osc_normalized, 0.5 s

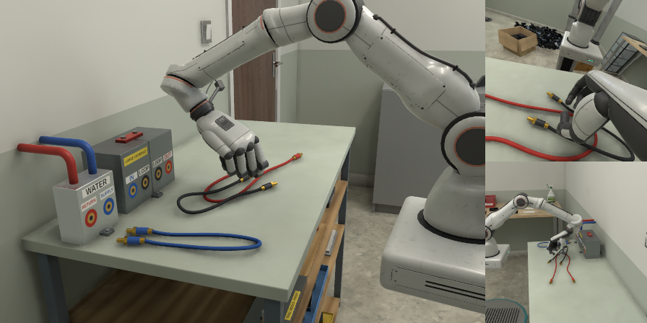R 578 -47 42, -3 -28 -96, -97 22 -3, 9, tips 24 45 155, 25 89 157, 9 62 105, -14 57 94, -31 55 84. Base. Camera 82 892 442, 45 -83 -32, -88 -47 -2

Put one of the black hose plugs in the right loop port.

[-0.201, 0.076, 0.002, -0.019, -0.025, -0.166, 0.87, 0.000, 0.000, 0.000, 0.000, 0.000, 0.000, 0.000, 0.000, 0.000, 0.000, 0.000, 0.000, 0.000, 0.000, 0.000, 0.000, 0.000, 0.000]
